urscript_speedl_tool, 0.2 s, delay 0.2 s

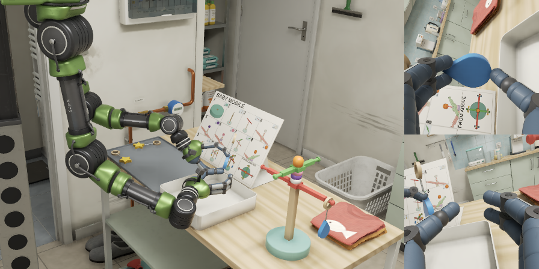R 101 785 1447, 79 -8 61, 61 16 -77, 28, tips 0 -23 146, 12 22 146, -12 22 146. L 103 808 1599, 95 24 -19, -29 91 -29, 44, tips 0 31 145, 12 -30 147, -12 -31 146. Base. Camera 964, 1 40 92, 100 -3 0

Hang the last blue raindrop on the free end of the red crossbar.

speedl(in_tool([0.000, 0.000, 0.000, 0.00, 0.00, 0.00]), a=5) # right
rq_move(199) # right
set_thumb([0.000, 0.000, 0.000]) # right
set_index([0.000, 0.000, 0.000]) # right
set_middle([0.000, 0.000, 0.000]) # right
speedl(in_tool([0.105, -0.029, 0.073, 0.09, 0.73, 0.88]), a=5) # left
rq_move(196) # left
set_thumb([0.000, 0.000, 0.000]) # left
set_index([0.000, 0.000, 0.000]) # left
set_middle([0.000, 0.000, 0.000]) # left
set_base([0.000, 0.000, 0.00])
